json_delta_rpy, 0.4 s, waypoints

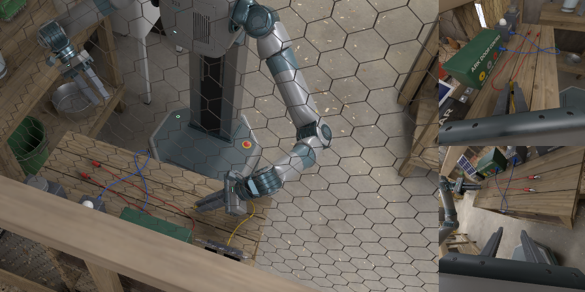R 473 -177 125, 15 69 -71, 15 -72 -67, 50. L 659 310 53, 29 -68 -67, -88 -47 9, 11. Base. Camera 1310 636 1388, -54 -23 -81, -43 90 4

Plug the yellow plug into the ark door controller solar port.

{"right": {"position": {"x": 0.1, "y": -0.1, "z": -0.1}}, "left": {"position": {"x": 23.0, "y": -5.4, "z": 10.0}, "rotation": {"roll": -4.5, "pitch": 6.3, "yaw": 28.4}, "grip": 0.00}, "base": {"forward": -0.1, "left": 0.0, "turn_left": 0.0}}
